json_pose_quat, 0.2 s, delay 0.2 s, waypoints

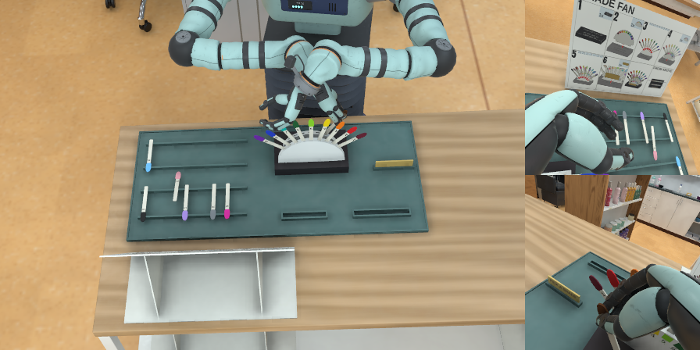R 428 114 161, -19 46 -87, 95 30 -4, 0, tips 13 33 103, 17 45 103, 4 44 100. L 553 -63 283, -6 -88 -46, -81 -23 54, 20, tips 13 -23 104, 20 -56 105, 5 -55 105. Base. Camera 1625 192 1605, -56 -14 -82, -17 98 -6
{"right": {"position": [0.428, 0.114, 0.161], "rotation": [0.221, -0.575, -0.776, -0.135], "gripper": 0.000, "thumb": [0.013, 0.033, 0.103], "index": [0.017, 0.045, 0.103], "middle": [0.004, 0.044, 0.100]}, "left": {"position": [0.553, -0.063, 0.283], "rotation": [0.472, 0.756, -0.400, 0.213], "gripper": 0.020, "thumb": [0.013, -0.023, 0.104], "index": [0.020, -0.056, 0.105], "middle": [0.005, -0.055, 0.105]}, "base": [0.000, 0.000, 0.000]}

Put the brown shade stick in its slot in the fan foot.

{"right": {"position": [0.428, 0.113, 0.158], "rotation": [0.221, -0.576, -0.775, -0.137], "thumb": [0.014, 0.036, 0.102], "index": [0.017, 0.043, 0.102]}, "left": {"position": [0.553, -0.064, 0.283], "gripper": 0.019, "thumb": [0.013, -0.023, 0.105], "middle": [0.005, -0.056, 0.105]}, "base": [0.000, 0.000, 0.001]}
